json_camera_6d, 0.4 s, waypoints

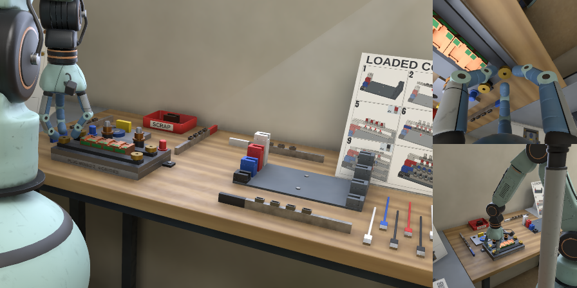R -331 -28 1040, -8 95 31, -99 -9 4, 29, tips 0 -23 146, 19 12 146, -20 11 146. Base. Camera 381, 7 -95 -31
{"arm": {"position": [-0.331, -0.028, 1.040], "rotation": [-0.063, 0.306, -0.950, -0.995, -0.094, 0.036], "gripper": 0.029, "thumb": [0.000, -0.023, 0.146], "index": [0.019, 0.012, 0.146], "middle": [-0.020, 0.011, 0.146]}, "base": [0.000, 0.000, 0.000]}

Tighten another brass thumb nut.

{"arm": {"position": [-0.331, -0.026, 1.040], "rotation": [0.778, 0.250, -0.577, -0.624, 0.200, -0.755], "gripper": 0.029, "thumb": [0.000, -0.023, 0.146], "index": [0.019, 0.011, 0.146], "middle": [-0.019, 0.011, 0.146]}, "base": [0.000, 0.000, 0.000]}
